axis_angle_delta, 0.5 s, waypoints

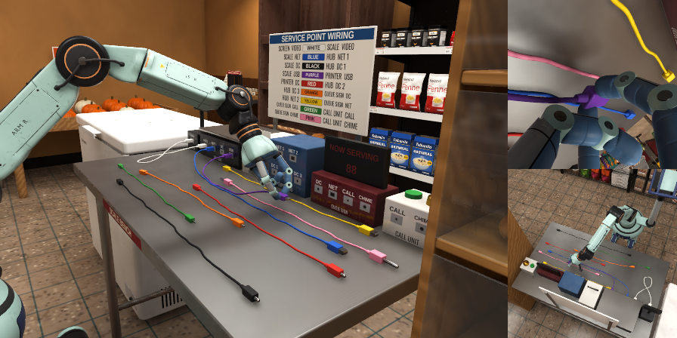R 593 -285 841, 13 -57 -81, 18 -79 59, 22, tips 0 28 102, 14 3 143, -14 3 143. Base. Camera 40 -943 1153, 56 78 -28, 81 -59 1

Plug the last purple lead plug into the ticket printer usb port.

position: -7.6 15.2 2.8; rotation: 0.01 0.00 1.00 32.0; gripper: 0.7; thumb: 0.0 0.0 0.0; index: -1.8 -0.3 -1.0; middle: 2.0 -0.2 -1.0
base: 0.0 0.0 0.0
